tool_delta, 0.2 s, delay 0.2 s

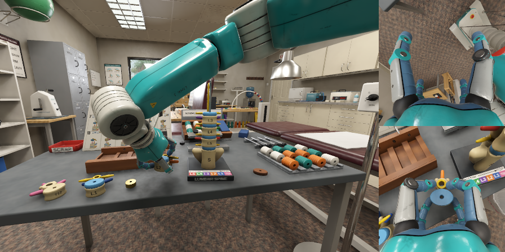R -76 169 387, 20 68 71, 54 53 -66, 47, tips 0 -23 120, 19 0 120, 0 37 123, -36 0 123. L -358 -60 43, 0 100 0, 89 0 45, 126, tips 0 73 123, 73 0 123, 0 -73 123, -73 0 123. Base. Head -27 11. Camera 247, 0 19 98, 100 0 0

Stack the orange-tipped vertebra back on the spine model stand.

R551450436505496494485t500500500i500500500m500486496r514500496 L500500500500500500500 B500500500 E500500
